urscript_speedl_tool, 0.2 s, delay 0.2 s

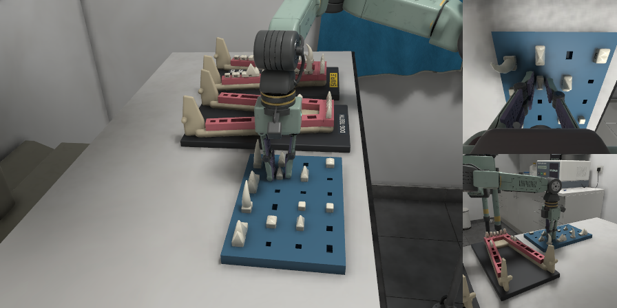R 63 497 752, 0 100 0, 98 0 -19, 22. Camera 538, -4 52 85, 100 7 0

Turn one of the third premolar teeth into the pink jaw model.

speedl(in_tool([0.000, 0.000, 0.000, 0.00, 0.00, 0.00]), a=5)
rq_move(237)
